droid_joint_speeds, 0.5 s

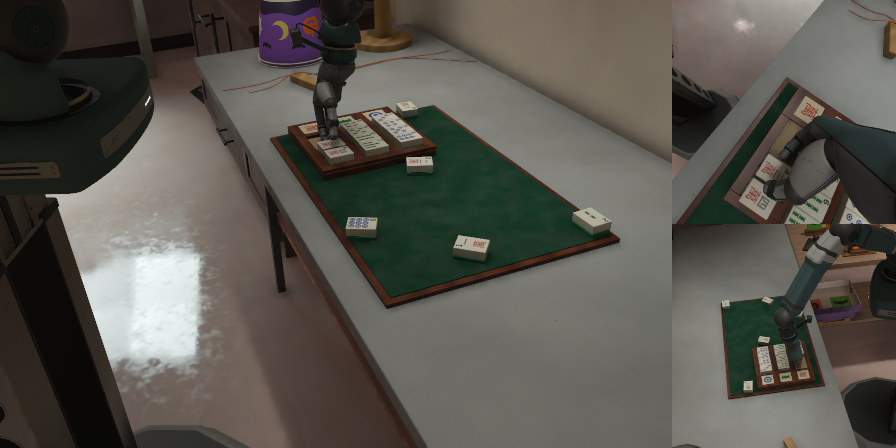R joints -46 52 92 46 -60, 397 316 920, 7 -67 -74, -29 69 -66, 22, tips 15 20 124, 16 71 125, 7 44 66. Torso joints 747. Base. Camera 489 -762 1412, -7 84 -53, 100 5 -6

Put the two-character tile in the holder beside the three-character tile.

[0.17, -0.28, 0.20, -0.24, 0.56, 0.65, 0.001, -0.014, 0.000, 0.000, 0.016, 0.000, 0.000, 0.000, 0.016, 0.000, 0.000, 0.000, 0.000]
